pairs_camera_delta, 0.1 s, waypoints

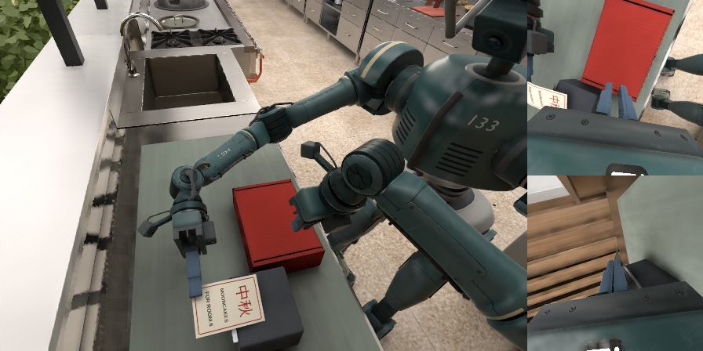R -114 192 469, 22 84 -50, -9 53 84, 0. L 73 92 529, -33 50 80, 90 -10 43, 13. Base. Camera 588, 4 -72 -69

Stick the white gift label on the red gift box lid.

R: position x=+11 y=-63 z=-3 rotation rx=+0.1 ry=+0.2 rz=+0.2 grip=+1 | L: position x=-5 y=-69 z=+53 rotation rx=+3.4 ry=+11.0 rz=-1.4 | base forward=+0 left=+0 turn_left=+0.0
